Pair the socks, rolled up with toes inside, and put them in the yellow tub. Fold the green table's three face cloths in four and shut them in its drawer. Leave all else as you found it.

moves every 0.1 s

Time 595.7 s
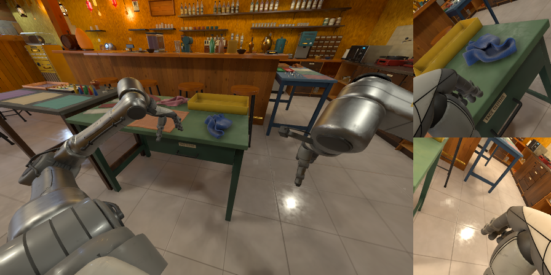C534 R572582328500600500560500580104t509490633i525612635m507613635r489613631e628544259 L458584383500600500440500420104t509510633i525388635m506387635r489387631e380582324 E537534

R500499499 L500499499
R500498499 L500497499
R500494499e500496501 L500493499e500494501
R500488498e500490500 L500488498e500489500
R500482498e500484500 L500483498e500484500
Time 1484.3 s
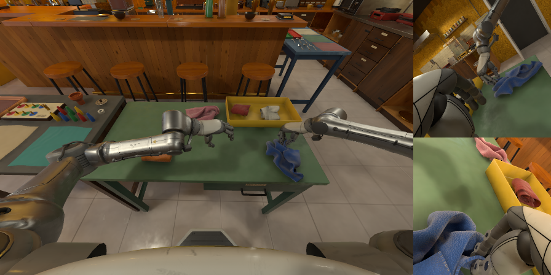C551 R602645363507600493430510571000t517540635i525556636m507557637r489551632e647560274 L515619343536593512412538471068t512492634i525407635m507407635r489406631e392599307 E500550

R499483500501502500500t503522492 L489497499499497501500
R498478500501502501500t503522492 L485497499498496501500
R497473500502502501500t503522492 L482496499498496501500
R497469500502503501500t503522492 L480496499498495502500
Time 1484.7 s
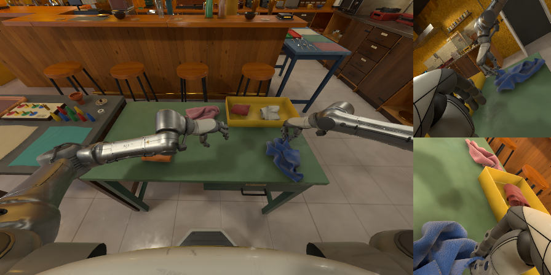C551 R601636363506600495432508573000t517540635i525556636m507557637r489551632e648556272 L509618344534593511413536465068t512492634i525407635m507407635r489406631e388598305 E500550

R495467500502503502500t503522492 L479496499498495502500
R495468500502503502500t503522492 L480496499497495502500
R494470501502503501500t503522492 L480497499497495502500
R494469501501503501500t503522492 L480497500497495501500
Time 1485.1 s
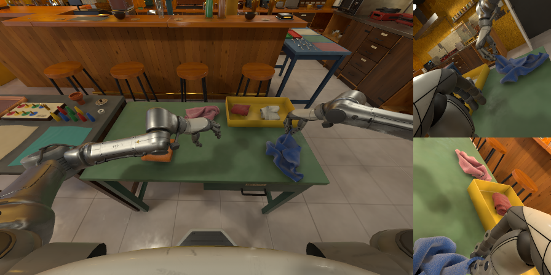C551 R599623364503600497435504576000t517540635i525556636m507557637r489551632e649550270 L501616344530595510415532457068t512492634i525407635m507407635r489406631e382595302 E500550

R493470501502504502500t503522492e500487499 L481497500497495501500
R492470500503505502500t503522492e500486498 L480497500497495501500
R490471500503506502500t503522492 L481497500497496500500
R487472500503506502500t503522492 L480497501497496500500
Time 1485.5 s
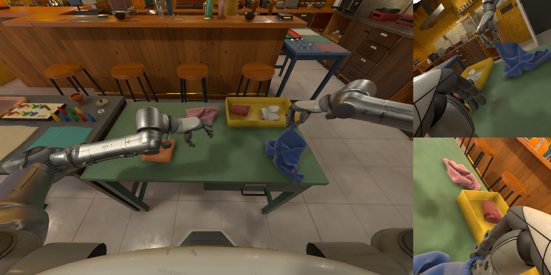C551 R596612365501600501441500581000t517540635i525556636m507557637r489551632e650545268 L493616344530595508418529451068t512492634i525407635m507407635r489406631e377593298 E500550

R485472501503506502500t503522492 L481497502496496500500
R483473501503506502500t503522492 L481498502496496500500
R482472500503506502500t503522492 L481498502496496500500
R481472500503506502500t503522492 L481497502497496500500
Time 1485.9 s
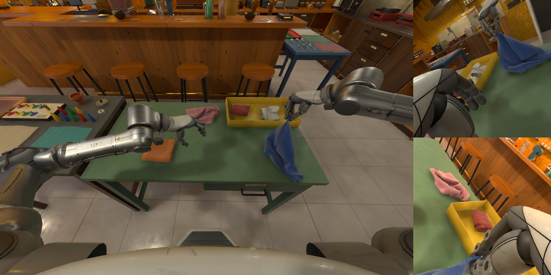C551 R589601366498600505448495586000t517540635i525556636m507557637r489551632e650542267 L485615345529596504421526444068t512492634i525407635m507407635r489406631e371589295 E500550

R480473500503506502500t503522492 L482498502497496500500
R478474500503506502500t503522492 L482498503497496500500
R478475501503506502500t503522492 L483498504496496500500
R478476501503506502500t503522492 L483498503496496500500
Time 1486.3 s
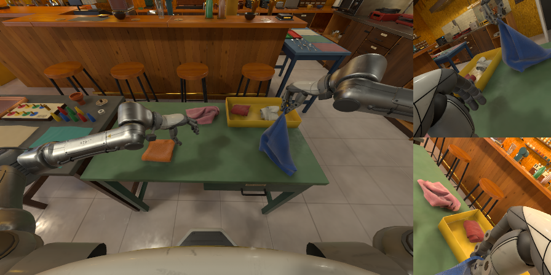C551 R581591367496599509456490589000t517540635i525556636m507557637r489551632e649542269 L478615347529596501425524439068t512492634i525407635m507407635r489406631e367585291 E500550

R478475500503506502500t503522492 L485498502496496500500
R479476500503507501500t503522492 L485497502497496500500
R479477499503507501500t503522492 L486497502497496500500
R478477500503506501500t503522492 L486498502497497499500
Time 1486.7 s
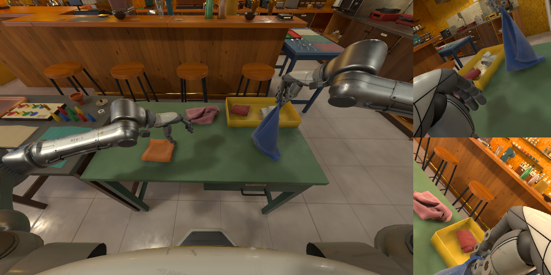C551 R572581367495599514466485593000t517540635i525556636m507556637r489551632e648542274 L473614348529596498428521433068t512492634i525407635m507407635r489406631e363581289 E500550

R478477500502506501500t503522492 L487498502497497499500
R478477500502506500500t503522492 L487498502497497499500
R478478500502507500500t503522492 L487498502497496499500
R477479500502507500500t503522492e487498526 L487498502497496498500
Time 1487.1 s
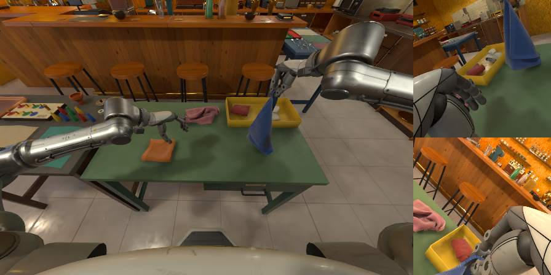C551 R563572368496598517475482595000t517540635i525556636m507556637r489551632e644543282 L467613349532595495432519429068t512492634i525407635m507407635r489406631e360578286 E500550

R476479500502506500500t503522492 L488498502497496498500
R475479500503506500500t503522492 L488498503498497498500
R475480500503506501500t503522492 L489498503498497499500
R475480500502507501500t503522492 L489497502497497499500
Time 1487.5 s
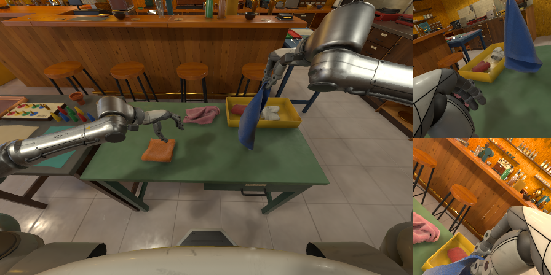C551 R553564369497598521483479596000t517540635i525556636m507556637r489551632e638542293 L463613350534594493436518425068t512492634i525407635m507407635r489406631e358575283 E500550

R475480500502507500500t503522492 L490497502497497499500
R474480499502507500500t503522492 L490498502497496499500
R474481499502506500500t503522492 L490499502497496499500
R474482500502506500500t503522492 L491498502498497498500
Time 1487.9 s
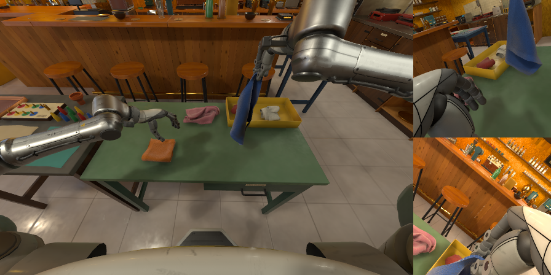C551 R543556369499597524493476597000t517540635i525556636m507556637r489551632e629540305 L459612352536593491440515421068t512492634i525407635m507407635r489406631e356573281 E500550

R477484500502506500500t503522492 L493498502498497498500
R479486499502505501500t503522492 L494498502498497499500
R485490499501504501500t503522492 L496498501
R490493499501503500500t503522492 L498498500499499500500
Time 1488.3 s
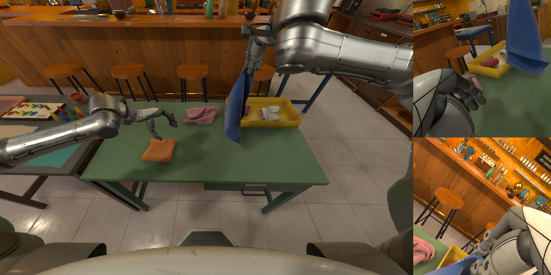C551 R535551369500597526500474597000t517540635i525556636m507556637r489551632e620537314 L457612352538592490443514419068t512492634i525407635m507407635r489406631e356571279 E500550

R495496499t503522492
Rt503522492
R501499498t503522492
Rt503522492
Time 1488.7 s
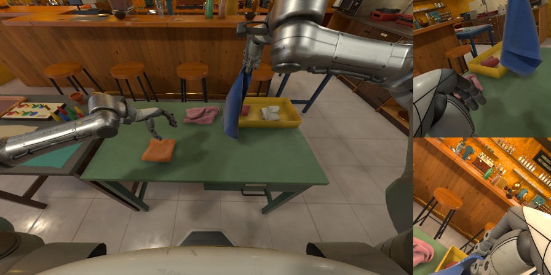C551 R534551369501596526500474596000t517540635i525556636m507556637r489551632e618536315 L456612353538592489443514419068t512492634i525407635m507407635r489406631e355571279 E500550

Rt503522492
R501499499t503522492 L500499499
R502499499t503522492
R503499499t503522492
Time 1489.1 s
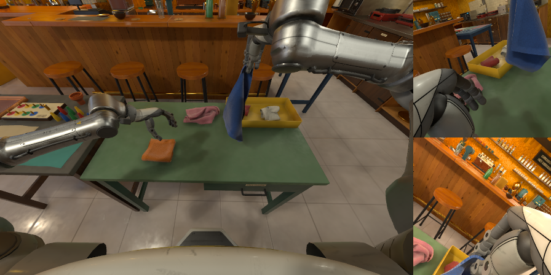C551 R534551369501596526500474597000t517540635i525556636m507556637r489551632e618536315 L456612353538592489443514419068t512492634i525407635m507407635r489406631e355571279 E500550

Rt503522492
Rt503522492
Rt503522492
Rt503522492
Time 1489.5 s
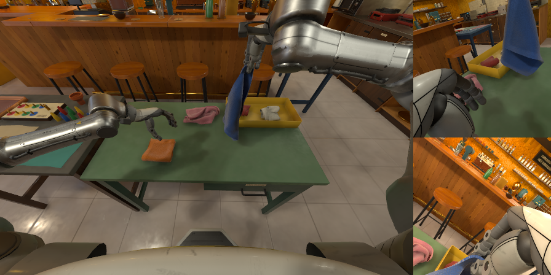C551 R534551369501596526500474596000t517540635i525556636m507556637r489551632e618536315 L456612353538592489443514419068t512492634i525407635m507407635r489406631e355571279 E500550

Rt503522492
Rt503522492
Rt503522492
Rt503522492
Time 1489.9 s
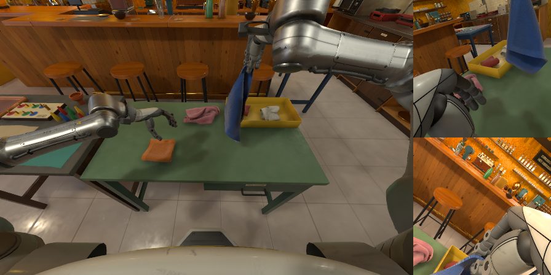C551 R534551369501597526500474597000t517540635i525556636m507556637r489551632e618536315 L456612353538592489443514419068t512492634i525407635m507407635r489406631e355571279 E500550

Rt503522492
Rt503522492
Rt503522492
Rt503522492
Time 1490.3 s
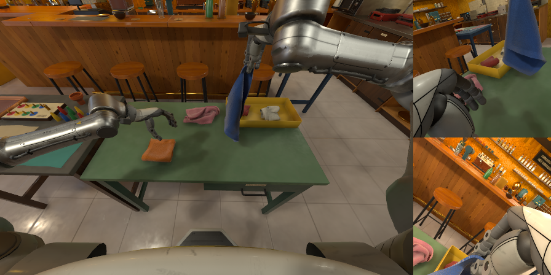C551 R534551369501597526500474597000t517540635i525556636m507556637r489551632e618536315 L456612353538592489443514419068t512492634i525407635m507407635r489406631e355571279 E500550

Rt503522492
Rt503522492
Rt503522492
Rt503522492
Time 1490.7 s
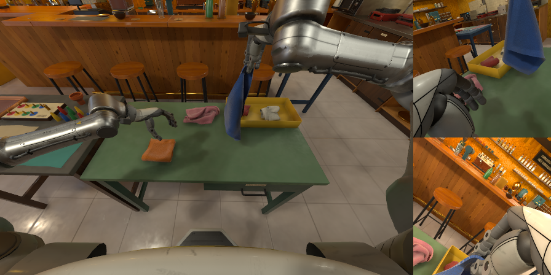C551 R534551369501597526500474597000t517540635i525556636m507556637r489551632e618536315 L456612353538592489443514419068t512492634i525407635m507407635r489406631e355571279 E500550

Rt503522492
Rt503522492
Rt503522492
Rt503522492
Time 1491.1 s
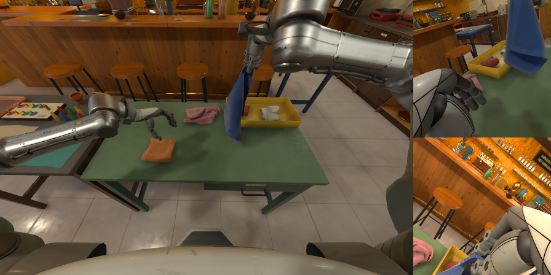C551 R534551369501596526500474597000t517540635i525556636m507556637r489551632e618536315 L456612353538592489443514419068t512492634i525407635m507407635r489406631e355571279 E500550

Rt503522492
Rt503522492
Rt503522492
Rt503522492
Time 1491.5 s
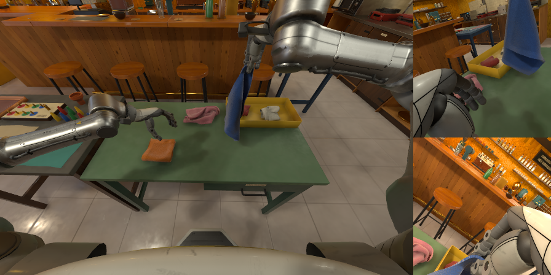C551 R534551369501596526500474597000t517540635i525556636m507556637r489551632e618536315 L456612353538592489443514419068t512492634i525407635m507407635r489406631e355571279 E500550

Rt503522492
Rt503522492
Rt503522492
Rt503522492
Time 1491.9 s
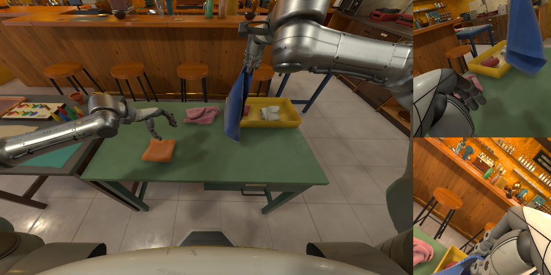C551 R534551369501596526500474597000t517540635i525556636m507556637r489551632e618536315 L456612353538592489443514419068t512492634i525407635m507407635r489406631e355571279 E500550

Rt503522492
Rt503522492
Rt503522492
Rt503522492
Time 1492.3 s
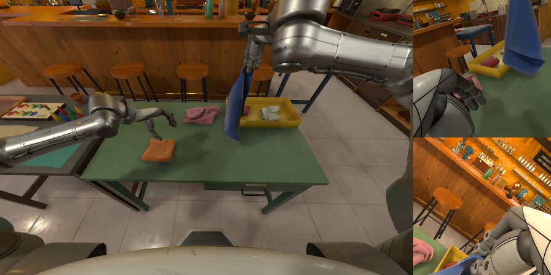C551 R534551369501597526500474597000t517540635i525556636m507556637r489551632e618536315 L456612353538592489443514419068t512492634i525407635m507407635r489406631e355571279 E500550

Rt503522492
Rt503522492
Rt503522492
Rt503522492
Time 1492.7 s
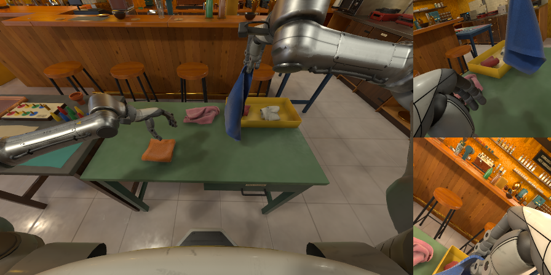C551 R534551369501596526500474597000t517540635i525556636m507556637r489551632e618536315 L456612353538592489443514419068t512492634i525407635m507407635r489406631e355571279 E500550

Rt503522492
Rt503522492
Rt503522492
Rt503522492
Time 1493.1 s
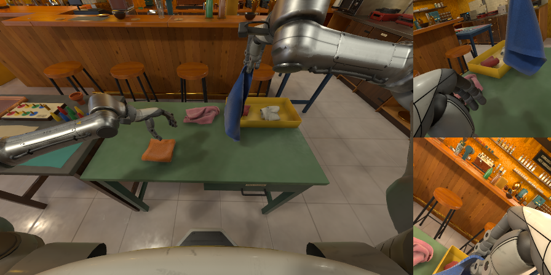C551 R534551369501597526500474597000t517540635i525556636m507556637r489551632e618536315 L456612353538592489443514419068t512492634i525407635m507407635r489406631e355571279 E500550

Rt503522492
Rt503522492
Rt503522492
Rt503522492
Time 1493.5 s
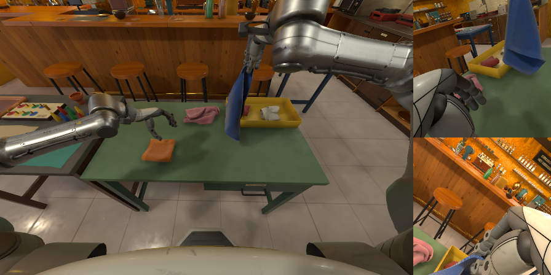C551 R534551369501597526500474597000t517540635i525556636m507556637r489551632e618536315 L456612353538592489443514419068t512492634i525407635m507407635r489406631e355571279 E500550

Rt503522492
Rt503522492
Rt503522492
Rt503522492
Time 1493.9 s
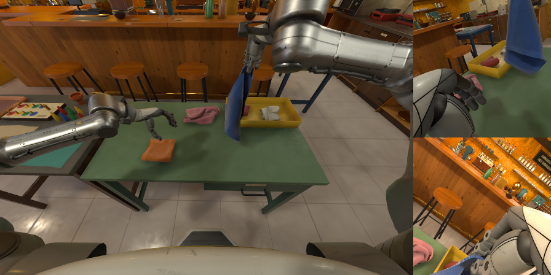C551 R534551369501596526500474597000t517540635i525556636m507556637r489551632e618536315 L456612353538592489443514419068t512492634i525407635m507407635r489406631e355571279 E500550

Rt503522492
Rt503522492
Rt503522492
Rt503522492
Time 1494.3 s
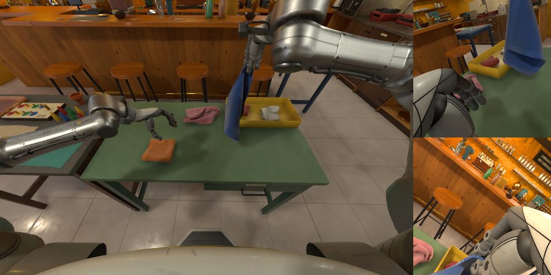C551 R534551369501597526500474597000t517540635i525556636m507556637r489551632e618536315 L456612353538592489443514419068t512492634i525407635m507407635r489406631e355571279 E500550

Rt503522492
Rt503522492
Rt503522492
Rt503522492
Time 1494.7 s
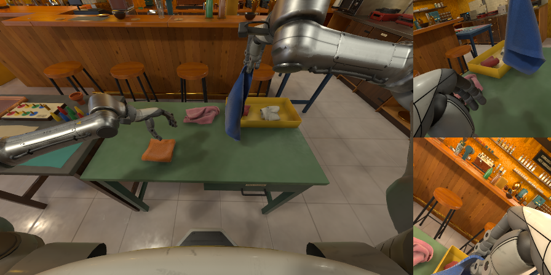C551 R534551369501597526500474597000t517540635i525556636m507556637r489551632e618536315 L456612353538592489443514419068t512492634i525407635m507407635r489406631e355571279 E500550

Rt503522492
Rt503522492
R501499499500499500500t503522492 L501499499
R501499499500498500500t503522492 L502499499499499499500
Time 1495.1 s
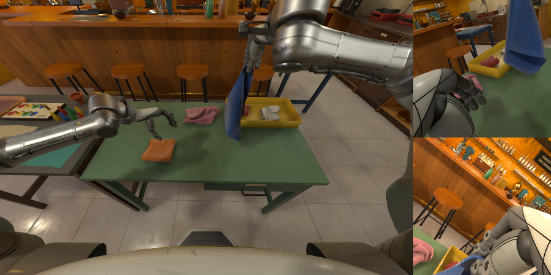C551 R535551369501597526499474597000t517540635i525556636m507556637r489551632e618536315 L456612353538592489443514419068t512492634i525407635m507407635r489406631e355571279 E500550

R501499499500496500500t503522492 L504499500498499498500t500499500i500501500m500501500r500501500
R502499499500494500500t503522492 L505498501498498497500
R503499500499492500500t503522492 L506498502498498496500t500497500i500502500r500502500
R503499500499490500500t503522492 L507498502497498496500t500492500i500504500m500502500
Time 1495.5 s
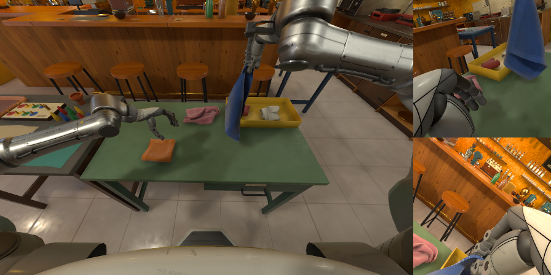C551 R535551370499597525490475596000t517540635i525556636m507556636r489551632e621537313 L459611353543589487446514417065t512490634i525408635m507408635r489407631e356572280 E500550

R503499500499489500500t503522492 L508498502497497496500t500499500i500501500m500500501r500502500
R502500499499489500500t503522492e509501491 L508498503497497496500t500495500i500504500m500502500
R503499500499489499500t503522492 L508498502497497495500t500501500i500501500m500502500r500502500e504503506
R503498500499488499500t503522492 L507498502496498495500e504503506
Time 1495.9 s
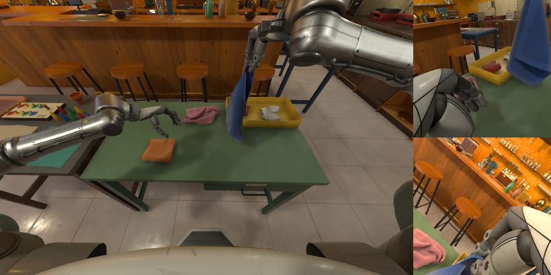C551 R536551370496597523474477594000t517540635i525556636m507556636r489551632e625537309 L462610355549586485450513414059t513486634i525411635m507410635r489409631e357574282 E500550

R502498500499488500500t503522492 L507498502496497495500t500501500i500501500m500502500r500503500e504505505
R502499500499489500500t503522492 L508498503497497495500t500496500i500503500m500501500r500502500e505508505
R503500500499489500500t503522492 L508498502497497495500t500499500i500502500m500501500
R503499500500489500500t503522492 L507498502497497496500t500497500m500501500r500501500
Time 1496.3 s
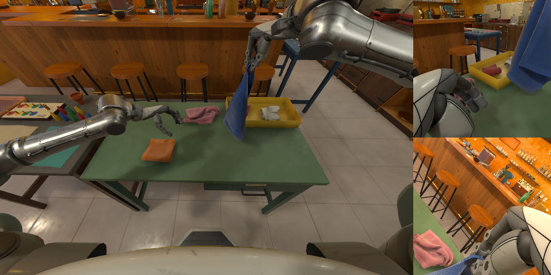C551 R536550370493598521459478589000t517540635i525556636m507556636r489551632e628537306 L465610356556581482455512412056t513485634i525413635m507411635r489411631e359576283 E500550

R503499500500489500500t503522492 L507499502496497496500t500493500i500504500m500503500r500502500
R502499500499489499500t503522492 L508498502497498495500t500499500i500501500r500502500
R502499500499489499500t503522492 L508498502497498495500t500499500i500501500m500501500r500503500
R502499500499489500500t503522492 L507498503497497495500t500502500m500502500
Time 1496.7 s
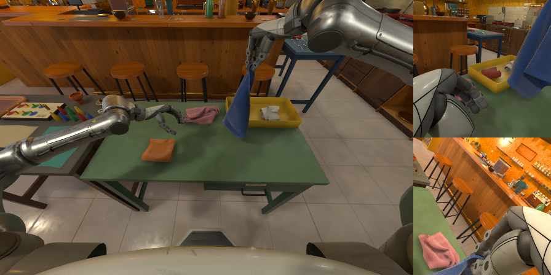C551 R537551371491598518445480581000t517540635i525556636m507556636r489551632e630538303 L468609357561576480458510410051t513482634i525415635m507414635r489414631e360579284 E500550

R502499499499489500500t503522492 L507498503496497495500t500499500i500502500m500503500r500502500
R503498500499489500500t503522492 L508498502496497495500t500496500i500503500m500501500
R502499500499489499500t503522492 L508498502497497496500t500499500i500501500m500501500r500501500
R502499500499489499500t503522492 L508498502497497496500t500498500i500501500m500501500r500502500
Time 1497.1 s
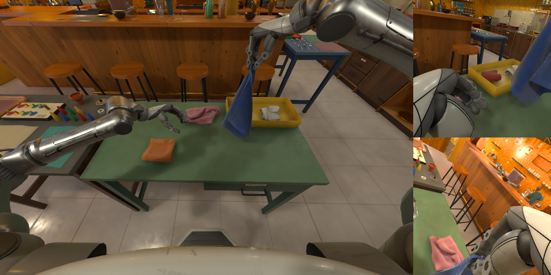C551 R538550371489598515433481572000t517540635i525556636m507556636r489551632e631538302 L472608359567571479463508407047t514480634i525417635m507416635r489416631e362582286 E500550

R502499500499488499500t503522492 L508498502497497495500t500494499i500504500m500503500r500503500
R502499500499489500500t503522492 L508498502497497495500t500499500i500502500
R502499500499489500500t503522492 L507499502497498495500t500498500m500501500r500502500
R502499500499489500500t503522492 L507499502496498495500t500494499i500504499m500502499
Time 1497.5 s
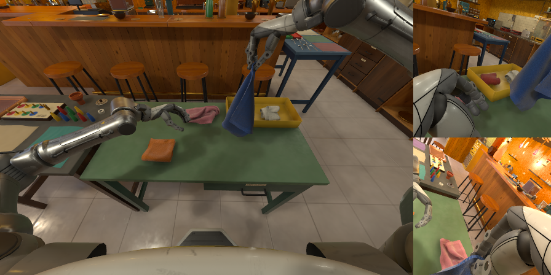C551 R538550372487598512422483560000t517540635i525556636m507556636r489551632e631539302 L475608360573565478466506406042t514477634i525419635m507418635r489419631e364586287 E500550

R502499500499489499500t503522492 L507499502496497495500t500500501i500502500m500503500r500502500
R501499500499489499500t503522492 L508498502497497496500t500497500i500503500m500502500
R501499500499489499500t503522492 L508498502497497496500t500502501i500499501m500500501
R502499500498489499500t503522492 L508498502497497495500r500502500
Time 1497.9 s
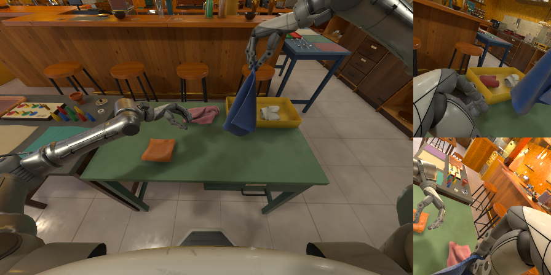C551 R539551372487599508413484547000t517540635i525556636m507556636r489551632e629539304 L478607361578559478471502404038t514475634i525422636m507420635r489420631e367589287 E500550

R502499500499489499500t502522492 L507498502497497495500t500495499i500502500m500502500r500502500
R501498500499490500500t502522492 L506498501497498496500t500500499i500502500m500503500
R501499499499493500500t502522492 L505498501498498497500t500500499m500501500r500501500
R501499499499495499500t502522492 L504499500498499498500t500503501m500501500
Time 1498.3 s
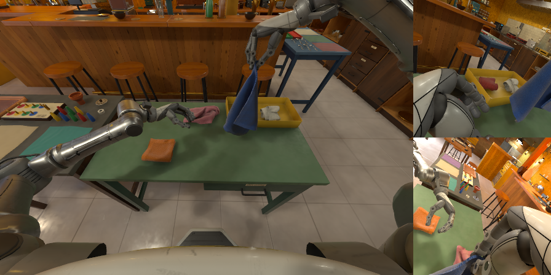C551 R539550372486599505408485536000t517540635i525556636m507556636r489551632e627540306 L481607362581554478474500404036t515475633i525423636m507422635r489422631e369593288 E500550

R501499499500497499500t502522492 L502499500499499498500m500501500
Rt502522492 L501499499
Rt502522492
Rt502522492
Rt502522492
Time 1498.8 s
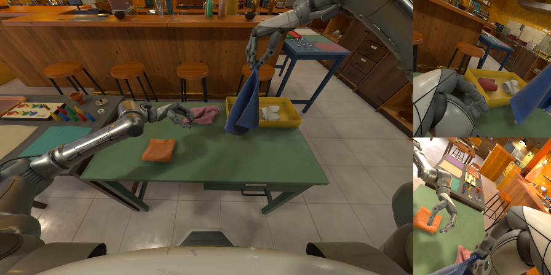C551 R540550372487599505407486534000t517540635i525556636m507556636r489551632e627540307 L481606362582553478474500403036t514476635i525423636m507423635r489422631e369594288 E500550

Rt502522492
Rt502522492
R499499498t502522492 L500500499
Rt502522492 L501500499
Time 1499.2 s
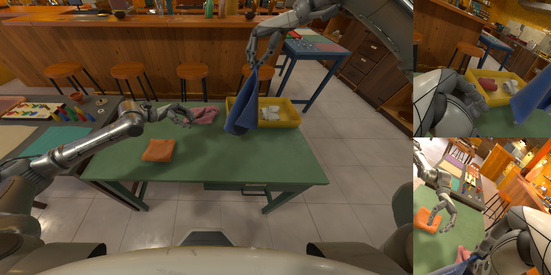C551 R540550372487599505407486534000t517540635i525556636m507556636r489551632e627540307 L481607362582553478474500403036t514476635i525423636m507423635r489422631e369594288 E500550

Rt502522492
Rt502522492
Rt502522492
Rt502522492
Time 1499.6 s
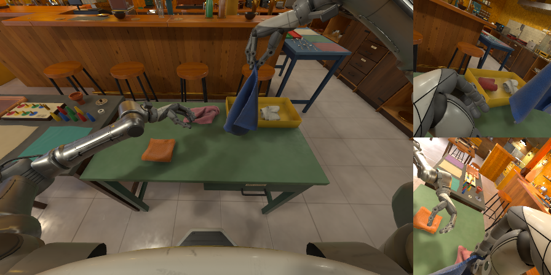C551 R539550372487599505407486534000t517540635i525556636m507556636r489551632e627540307 L482607363582553478474500403036t514476635i525423636m507423635r489422631e369594288 E500550

Rt502522492
Rt502522492
Rt502522492
Rt502522492
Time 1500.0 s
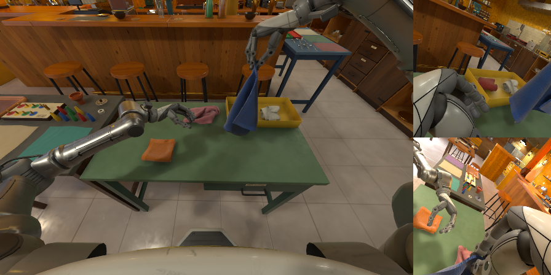C551 R539550372487599505407486534000t517540635i525556636m507556636r489551632e627540307 L482607363582553478474500403036t514476635i525423636m507423635r489422631e369594288 E500550

Rt502522492
Rt502522492
Rt502522492
Rt502522492
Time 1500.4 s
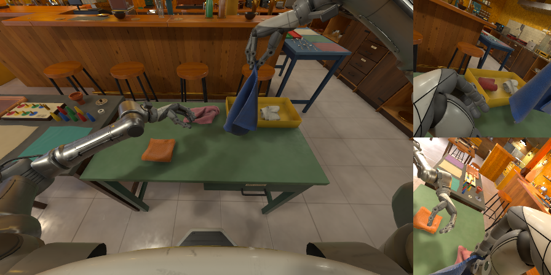C551 R539550372487599505407486534000t517540635i525556636m507556636r489551632e627540307 L482607363582553478474500403036t514476635i525423636m507423635r489422631e369594288 E500550

Rt502522492
Rt502522492
Rt502522492
Rt502522492
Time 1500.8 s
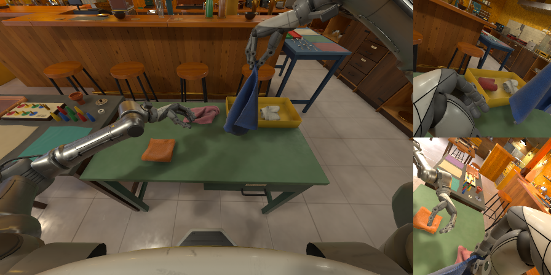C551 R539550372487599505407486534000t517540635i525556636m507556636r489551632e627540307 L482607363582553478474500403036t514476635i525423636m507423635r489422631e369594288 E500550

Rt502522492
Rt502522492
Rt502522492
Rt502522492
Rt502522492
Rt502522492
Rt502522492 L501498498500499500500
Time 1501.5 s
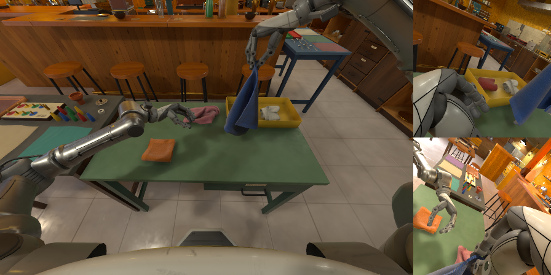C551 R539550372487599505407486534000t517540635i525556636m507556636r489551632e627540307 L482607363582553478474500403036t514476635i525423636m507423635r489422631e369594288 E500550

Rt502522492 L504497497500498500500t500499500i500501500r500501500
Rt502522492 L507497495500496499500
Rt502522492 L510496493500495498500m500501500
Rt502522492 L513494492500493498500
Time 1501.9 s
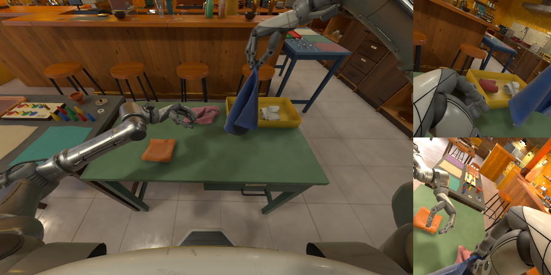C551 R539550372487599505407486534000t517540635i525556636m507556636r489551632e627540307 L484606361584552482479500402035t514475635i525424636m507423635r489423631e372599286 E500550

Rt502522492 L515493491500492497500t500499500i500501500m500501500r500501500
R500499499t502522492 L517493491500491497500m500501500
Rt502522492 L517494491500491497500
Rt502522492 L517495492501491497500
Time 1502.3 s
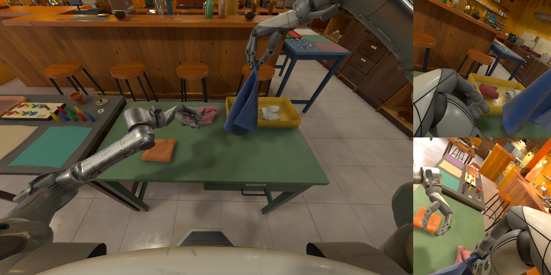C551 R539550372487599505407486534000t517540635i525556636m507556636r489551632e626540307 L491603359587549493491500400033t514474635i525425636m507425635r489424631e380611284 E500550

Rt502522492 L517495492501491497500t500499500i500501500m500501500r500501500
Rt502522492 L517495493500491497500
Rt502522492 L517496493500491497500t500499500m500501500
Rt502522492 L518497493500491497500
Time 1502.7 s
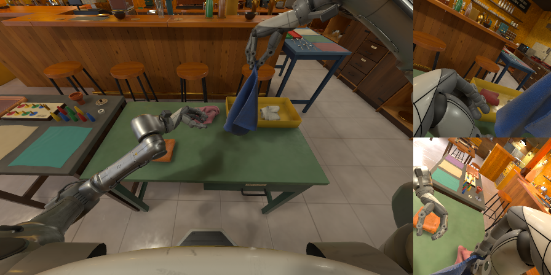C551 R539550372487599505407486534000t517540635i525556636m507556636r489551632e626540307 L498601357589545504504501400031t515473635i525426636m506426635r489425631e393623281 E500550

Rt502522492 L518497493500491497500t500499500i500501500m500501500r500501500
Rt502522492 L517497494500491497500
Rt502522492 L517497495501491497500t500498500i500501500
Rt502522492 L517498496501491497500r500501500
